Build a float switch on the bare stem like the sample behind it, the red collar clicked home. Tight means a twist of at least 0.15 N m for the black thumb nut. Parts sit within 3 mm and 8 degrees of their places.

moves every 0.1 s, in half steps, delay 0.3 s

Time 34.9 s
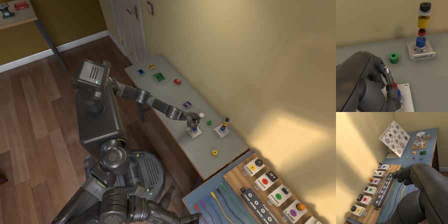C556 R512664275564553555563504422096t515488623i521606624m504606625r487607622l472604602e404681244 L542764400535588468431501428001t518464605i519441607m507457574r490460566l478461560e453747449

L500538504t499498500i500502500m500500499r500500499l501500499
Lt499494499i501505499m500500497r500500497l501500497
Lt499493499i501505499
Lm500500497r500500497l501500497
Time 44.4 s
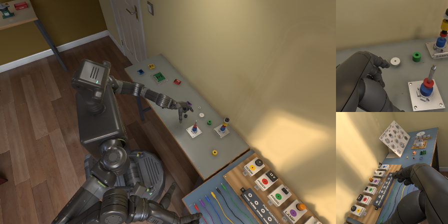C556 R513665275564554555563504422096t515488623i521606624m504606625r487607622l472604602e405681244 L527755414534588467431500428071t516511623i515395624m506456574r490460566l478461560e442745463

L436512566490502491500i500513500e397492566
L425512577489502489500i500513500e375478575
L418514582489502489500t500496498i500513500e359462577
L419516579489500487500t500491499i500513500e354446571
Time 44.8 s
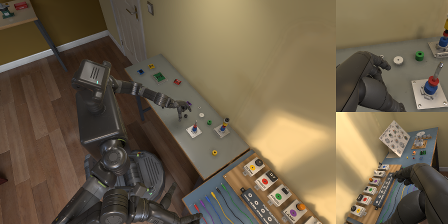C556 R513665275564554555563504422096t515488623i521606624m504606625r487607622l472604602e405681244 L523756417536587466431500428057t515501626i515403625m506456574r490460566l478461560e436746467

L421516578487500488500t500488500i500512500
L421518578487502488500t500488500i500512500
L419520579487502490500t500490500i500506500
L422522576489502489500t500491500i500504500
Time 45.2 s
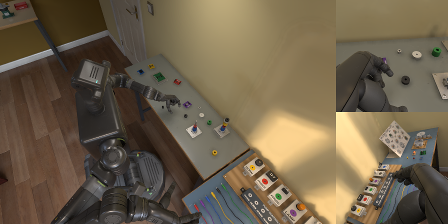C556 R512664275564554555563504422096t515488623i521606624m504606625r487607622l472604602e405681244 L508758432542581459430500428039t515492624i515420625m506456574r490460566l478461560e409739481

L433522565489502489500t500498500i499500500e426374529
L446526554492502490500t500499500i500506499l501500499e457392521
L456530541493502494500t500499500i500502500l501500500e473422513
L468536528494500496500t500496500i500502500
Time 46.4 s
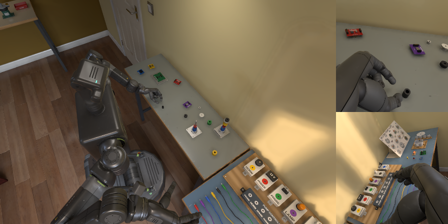C556 R512664275564554555563504422096t515488623i521606624m504606625r487607622l472604602e405681244 L481771456551568448429500430011t515472624i515436625m506456573r490460565l479461559e375704492

L504498499
hold
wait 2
L516520487
L529538471
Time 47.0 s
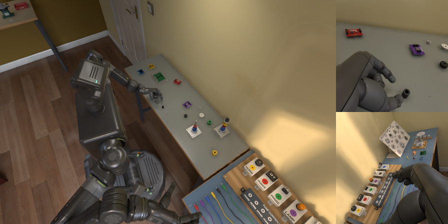C556 R512664276564554555563504422096t515488623i521606624m504606625r487607622l472604602e405681244 L481770456551568448429500430014t515473625i515433626m506456574r490460566l479461559e375704492

L534542465
L528532474
L516518485
L507506495
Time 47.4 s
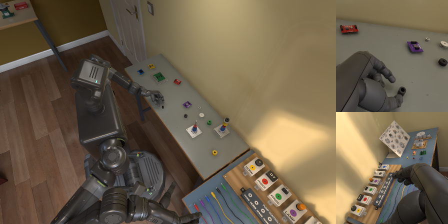C556 R512664276564554555563504422096t515488623i521606624m504606625r487607622l472604602e405681244 L484775453551568448429500430014t515473625i515433626m506456574r490460566l479461559e376711490

hold
Lt500496500i500504500
Lt500494500i500506500
Lt500494500i500506500
Lt500495500i501506500
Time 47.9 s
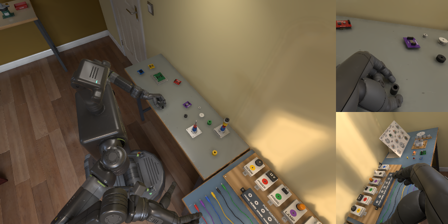C556 R512664275564554555563504422096t515488623i521606624m504606625r487607622l472604602e405681244 L487778450551568448429500430014t515473625i515433626m506456574r490460566l479461559e378720487

Lt500495500i501506500
Lt500499499i500503499
Lt500495498i500506498m500500499r500500499
Lt501490496i501510496m500500497r500500497l500500498
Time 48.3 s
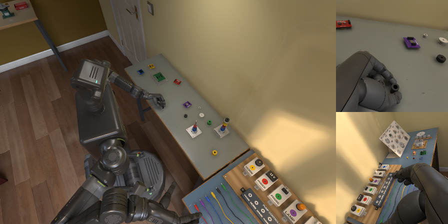C556 R512664275564554555563504422096t515488623i521606624m504606625r487607622l472604602e405681244 L487778450551568448429500430005t515468625i516439626m506456574r490460566l479461559e378719487

Lt501487496i502511496l501500497
Lm500500497r500500497
Li502511496m500500497r500500497l501499497
Lm500500497r500500497
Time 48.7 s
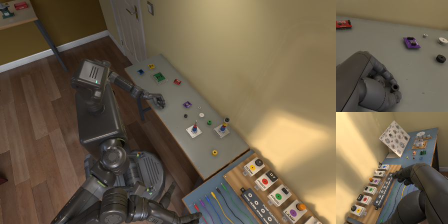C556 R512664275564554555563504422096t515488623i521606624m504606625r487607622l472604602e405681244 L487778450551568448429500430003t515467624i516441626m506456574r490460565l479461559e378719487

Lm500500497r500500497l500500498
Lm500500497r500500497l500500498
L504488499
L506466498t502488497m500500497r499499498l500499498
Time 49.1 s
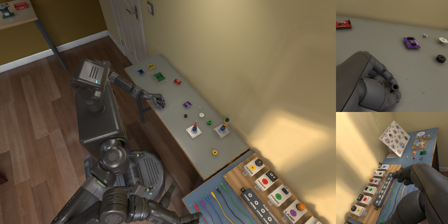C556 R512664275564554555563504422096t515488623i521606624m504606625r487607622l472604602e405681244 L487778450551568448429500430002t515466624i516442625m506456569r491460560l479460555e378719487

L516440487
L534426472m500500497
L551424454500498500500m500499498r500499499l500499499
L563430443
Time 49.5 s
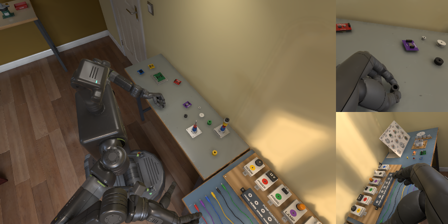C556 R512664275564554555563504422096t515488623i521606624m504606625r487607622l472604602e405681244 L487774450551568448429500430002t515466624i516442625m506456565r490460558l479459552e378718488

L571438435e582570485
L574444432r500498499
L574446432
L574446432
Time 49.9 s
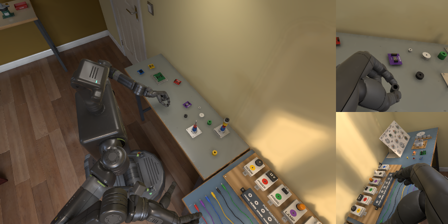C556 R512664275564554555563504422096t515488623i521606624m504606625r487607622l472604602e405681244 L497760440552568448430500429002t515466624i516442625m506455563r490459556l478458551e386722489

L574448432500498500500
L576452431e626542444
L578456431e625526442
L580460430e619516438
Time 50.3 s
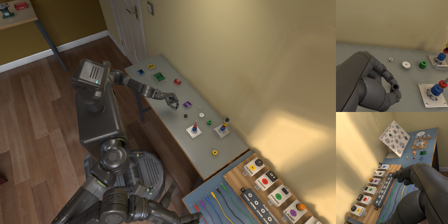C556 R513665275564554555563504422096t515488623i521606624m504606625r487607622l472604602e405681244 L510751429552568448429500429002t515466624i516442625m506455563r490457556l478458551e407736483

L578468431e608510431
L574480432e596504432
L567492441500498500500t503489496e575502438
L553502453e552502452
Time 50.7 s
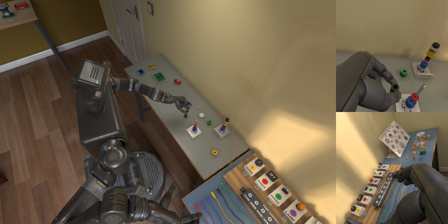C556 R513665275564554555563504422096t515488623i521606624m504606625r487607622l472604602e405681244 L528741412552568449430500429002t515466624i516442625m506455563r490457556l478458551e432743472

L534506472
L515506490
hold
hold
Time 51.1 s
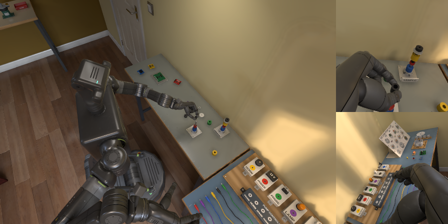C556 R513665275564554555563504422096t515488623i521606624m504606625r487607622l472604602e404681244 L540740401552568449430500428002t516466624i516442625m506455563r490457556l478458551e448743460

hold
hold
hold
hold
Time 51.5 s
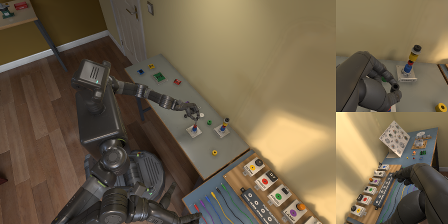C556 R512665275564554555563504422096t515488623i521606624m504606625r487607622l472604602e404681244 L541740400553568449431500428002t516466624i516442625m506455563r490457556l478458551e449744458

L500500504
hold
hold
hold
L503506503
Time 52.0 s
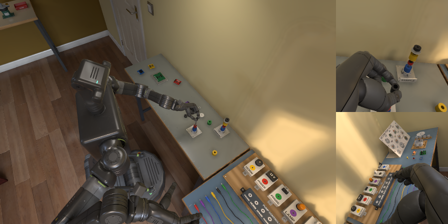C556 R513665275564554555563504422096t515488623i521606624m504606625r487607622l472604602e404681244 L541740400553568449431500428002t516466624i516442625m506455563r490457556l478458551e449744458

L503514503
L501518504
L501516504
L501514504
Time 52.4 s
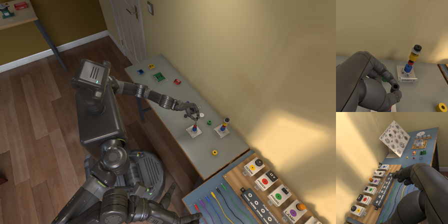C556 R513665275564554555563504422096t515488623i521606624m504606625r487607622l472604602e404681244 L541740400553568449431500428002t516466624i516442625m506455563r490457556l478458551e449744458

L501512504
L501512504
L501514504
L501512502
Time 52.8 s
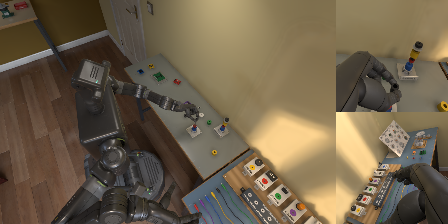C556 R513665275564554555563504422096t515488623i521606624m504606625r487607622l472604602e404681244 L541744401553568449431500428002t516466624i516442625m506455563r490457556l478458551e447745458

L501510502
Lt501489497
hold
L501500504
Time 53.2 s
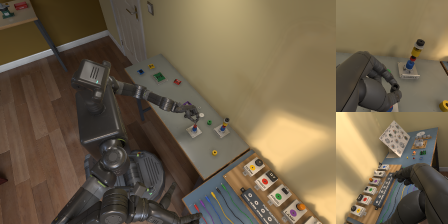C556 R513665275564554555563504422096t515488623i521606624m504606625r487607622l472604602e405681244 L541746401553568449431500428002t516466624i516442625m506455563r490457556l478458551e446746458

hold
hold
L501518502
L501538502
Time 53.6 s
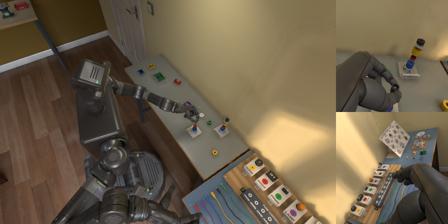C556 R513665275564554555563504422096t515488623i521606624m504606625r487607622l472604602e405681244 L541747401553568449431500428002t516466624i516442625m506455563r490457556l478458551e446746458

L501552502e481512501
L501548504
L501538504
L501528502
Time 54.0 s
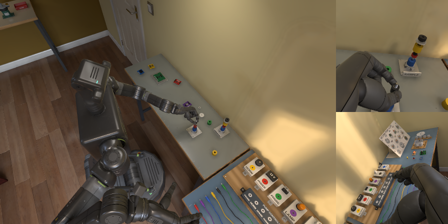C556 R513665275564554555563504422096t515488623i521606624m504606625r487607622l472604602e405681244 L541752401553568449431500428002t516466624i516442625m506455563r490457556l478458551e444747458

L501518502
L501508502t500492498i501508498
Lt500497499i500503499
Lt500501500i500499500
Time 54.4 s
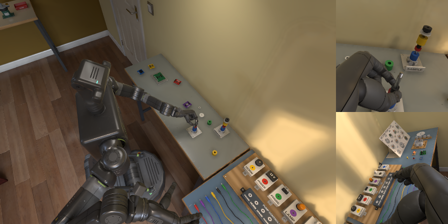C556 R513665275564554555563504422096t515488623i521606624m504606625r487607622l472604602e405681244 L541759401553568449431500428002t516466624i516442625m506455563r490457556l478458551e441749458

Lt500501500
Lt500502500i500498500
Lt500502500i500498500
Lt500505500i499494500m500500502r500501501l500501501
Li499494500m500499504r500501502l500500503
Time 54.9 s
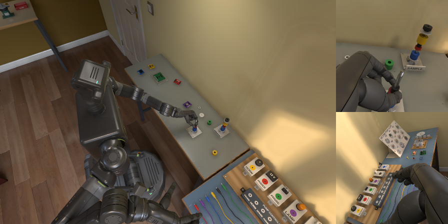C556 R513665275564554555563504422096t515488623i521606624m504606625r487607622l472604602e405681244 L541759401553568449431500428005t516467624i516441626m506455563r490457556l478458551e441750457

Lm500501505r500502506l500501503
Lm500502507r500501504l501503504
Lm500502505l501502504
Lm500501504r500502503l501501503
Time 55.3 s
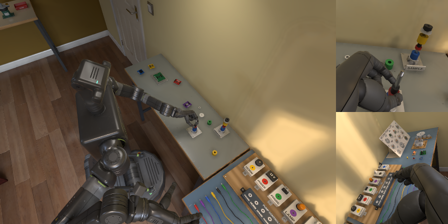C556 R513665275564554555563504422096t515488623i521606624m504606625r487607622l472604602e405681244 L541760401553568449431500428012t516472624i515435626m507455565r490458557l478459552e441750457

Lr500502503
Lm500500502r500501503l500500502
hold
hold
L483484517t500505500i500495500r500499501
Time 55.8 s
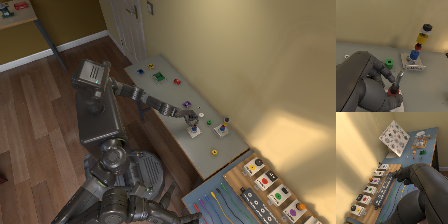C556 R513665275564554555563504422096t515488623i521606624m504606625r487607622l472604602e405681244 L541760401553568449431500428013t515473624i515433626m507457573r490461564l479461558e441750457

L462466530t500507500i500493500
L446442521497502499500r500499501
L445428496496506500500e494486524
L454420465495508498500e519488503
L468424442497508497500e539492478
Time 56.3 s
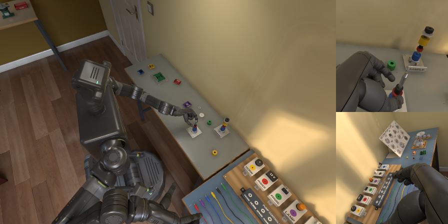C556 R513665275564554555563504422096t515488623i521606624m504606625r487607622l472604602e405681244 L537756403553568450431500428019t515477624i515429626m507457574r490460565l479461559e438749460

L493438421497508497500e558498451
L516452414497508497500e567498437
L541474413495508498500e567496430
L558492417495508498500e557494432
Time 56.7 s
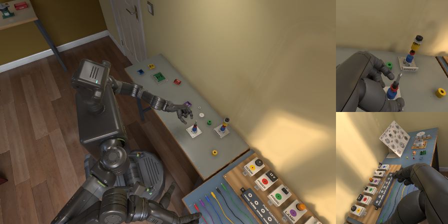C556 R512664275564554555563504422096t515488623i521606624m504606625r487607622l472604602e405681244 L528742398552566445428500431023t515480624i515426626m507457574r490460566l479461559e440747461

L573514428495508498500e545492439
L580534442496508495500e532494451
L582556463496506495500e517498467
L580572479494506496500
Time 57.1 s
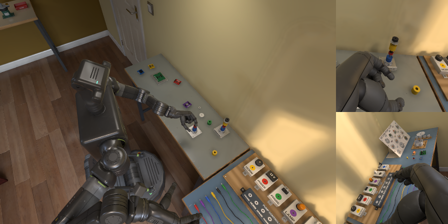C556 R513665275564554555563504422096t515488623i521606624m504606625r487607622l472604602e405681244 L534736380550564441424499435023t515480624i515426626m507457574r490460566l479461559e453746449

L575582494495508498500
L567588501495508498500
L559590502496506495500e502506484
L549590500496506495500e503506480
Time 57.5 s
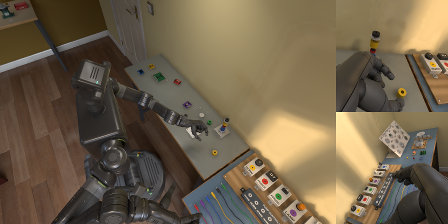C556 R513665275564554555563504422096t515488623i521606624m504606625r487607622l472604602e404681244 L550745371548561437421499439023t515480624i515426626m507457574r490460566l479461559e458746441

L535578497e501506476
L521562498
L508536499
L503516503500500500500
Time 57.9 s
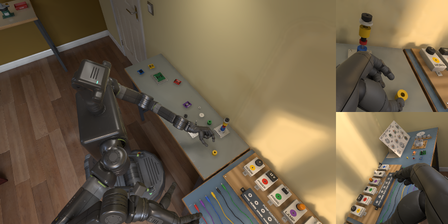C556 R513665275564554555563504422096t515488623i521606624m504606625r487607622l472604602e404681244 L561762369546558433418500443023t515480624i515426626m507457574r490460566l479461559e459746437

hold
hold
hold
L516516485e513494480
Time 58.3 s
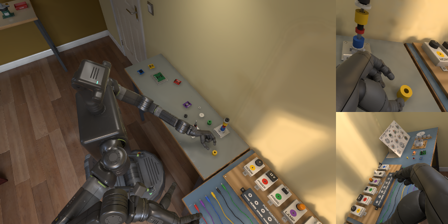C556 R513665275564554555563504422096t515488623i521606624m504606625r487607622l472604602e404681244 L564770368546557432417500444023t515480624i515426626m507457574r490460566l479461559e458747434

L526528468e528482467
L530532460e535476464
L523526472e528476474
L512516487e518486484
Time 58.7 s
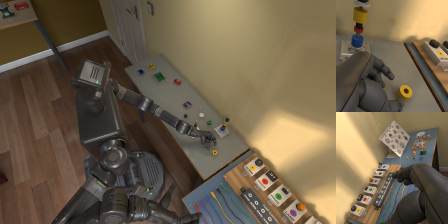C556 R512665275564554555563504422096t515488623i521606624m504606625r487607622l472604602e404681244 L566772367546557432417500444023t515480624i515426626m507457574r490460566l479461559e459747433

hold
hold
Lt500497500i500504500
Lt500495500i500506500
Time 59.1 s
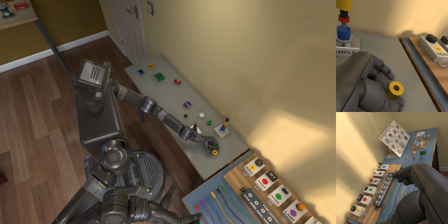C556 R513665275564554555563504422096t515488623i521606624m504606625r487607622l472604602e404681244 L570777361546557432417500444023t515480624i515426626m507457574r490460566l479461559e465743428

L503500501t500495500i500506500
Lt500496500i500506500
Lt499496500i500506500
Lt499496500i500507500
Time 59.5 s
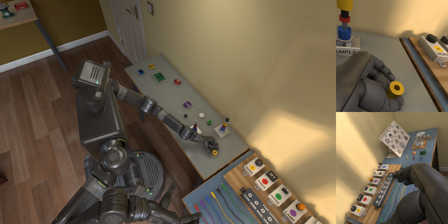C556 R513665275564554555563504422096t515488623i521606624m504606625r487607622l472604602e404681244 L569777362546558432417500444017t515476624i515431626m507457574r490460566l479461559e465743428

Lt500497499i500505498
Lt501493498i501508497m500499498r500500498l500499498
Lt502488497i502511496m500500497r500500497l501500497
Lm500500497l501499497
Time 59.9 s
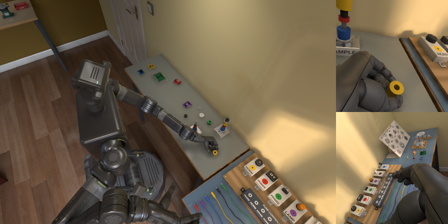C556 R513665275564554555563504422096t515488623i521606624m504606625r487607622l472604602e404681244 L570777361546557432417500444013t515474625i515434626m507457574r490460566l479461559e465743428

Lt501488497m500500497r500500497l501499498
Lm500500497r500500497l500500498
Lm500500497l500500498
Lm500500497r500500497l500500498
L501486502
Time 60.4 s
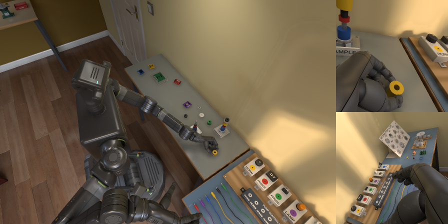C556 R513665275564554555563504422096t515488623i521606624m504606625r487607622l472604602e404681244 L570777361546558432417500444012t515474624i515436625m507457571r490460563l479460556e465743428

L500464504i501511497m500500497r500499497l500499498e514482518
L497436510499498498500e525464542
L489414521500494500500e527456556
L479402530498492501500m500499498r499499499l500499499e518462557
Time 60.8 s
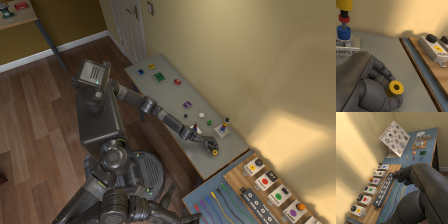C556 R513665275564554555563504422096t515488623i521606624m504606625r487607622l472604602e404681244 L569776361546558432417500444012t515473624i515435625m507456567r491460559l479460553e465743428

L474398538498490501500e509470555
L470400544500490500500e503476551
L465402548500490500500r500499499e498476550
L460408557500492500500
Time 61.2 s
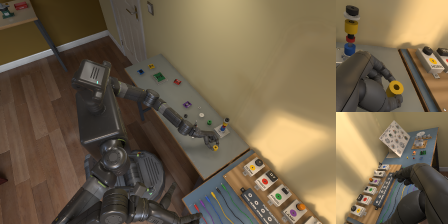C556 R513665275564554555563504422096t515488623i521606624m504606625r487607622l472604602e404681244 L568763364548557434419500441012t515473624i515435625m507456564r491459557l479459552e469736438

L457418564500492500500
L450440576501490502500
L443466585500490500500
L440494588498490501500
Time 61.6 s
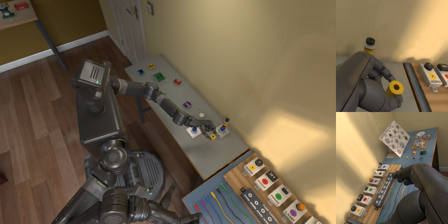C556 R513665275564554555563504422096t515488623i521606624m504606625r487607622l472604602e404681244 L560742374553557437424500435012t515473624i515435625m507455563r490458556l478458551e468731449

L440514588500492500500
L448524574500494500500
L461526559
L476518537
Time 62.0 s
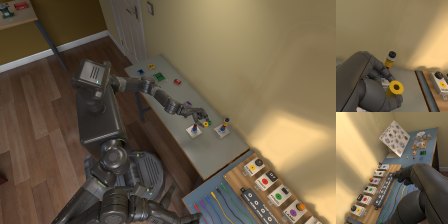C556 R513665275564554555563504422096t515488623i521606624m504606625r487607622l472604602e404681244 L549734389557557441428500430012t515473624i515435625m507455563r490458556l478458551e460731461

L490510519
hold
hold
hold
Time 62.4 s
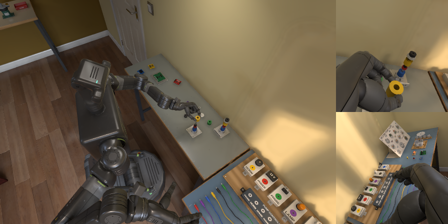C556 R512664275564553555563504422096t515488623i521606624m504606625r487607622l472604602e404681244 L541738401559557443430500428012t515473624i515435625m507455563r490458556l478458551e448734470

L501506502
L501512502e500500500
L503518501
L503518503
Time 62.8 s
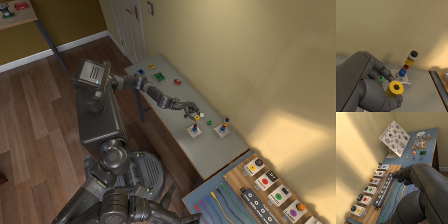C556 R513665275564554555563504422096t515488623i521606624m504606625r487607622l472604602e404681244 L540739401559557443430500429012t515473624i515435625m507455563r490458556l478458551e448734470

L501524502
L501530504
L501538504
L501542504
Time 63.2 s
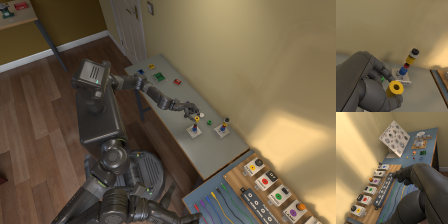C556 R513665275564554555563504422096t515488623i521606624m504606625r487607622l472604602e404681244 L540741401559557443430500429012t515473624i515435625m507455563r490458556l478458551e447735470

L501540502e490512495
L501532502e492508497
L501518502e495504498
L501510504t501492498i501508498e497504497
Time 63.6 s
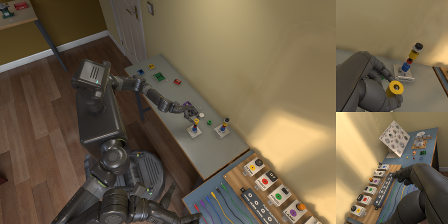C556 R513665275564554555563504422096t515488623i521606624m504606625r487607622l472604602e404681244 L540748401559557443430500429012t515473624i515435625m507455563r490458556l478458551e444738469

Lt500497499i500503499e499502498
L501502502t500501500i500499500
L501502502t500501500i500499500
Lt500502500i500498500
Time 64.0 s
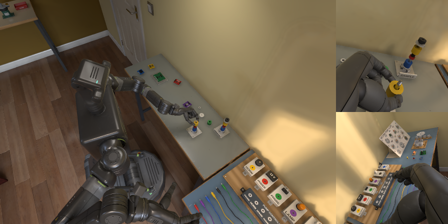C556 R513665275564554555563504422096t515488623i521606624m504606625r487607622l472604602e405681244 L540753401559557443430500429013t515473624i515435625m507455563r490458556l478458551e443739469

Lt500502500i500498500
Lt500506500i500494500m500500502r500501501l500501501
Lt500504500i500494500m500501506r500503503l500500503
Lr500502506l500501504
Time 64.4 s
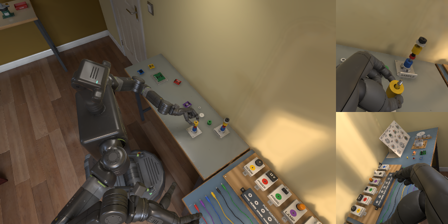C556 R513665275564554555563504422096t515488623i521606624m504606625r487607622l472604602e405681244 L540753401559557443430500429016t515475624i515433625m507455563r490458556l478458551e443740469

Lt500501500m499500506l501503504
Lm499500506r500500503l501502504
Lr500500502l501501504
Lr500500502
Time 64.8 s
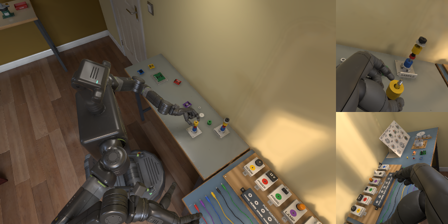C556 R513665275564554555563504422096t515488623i521606624m504606625r487607622l472604602e405681244 L540753401559557443430500429023t515479624i515427625m507456568r490460560l478459554e443740469

Lr500500502
Lr500500502
hold
L494494511t500503500i500498500
L479482528
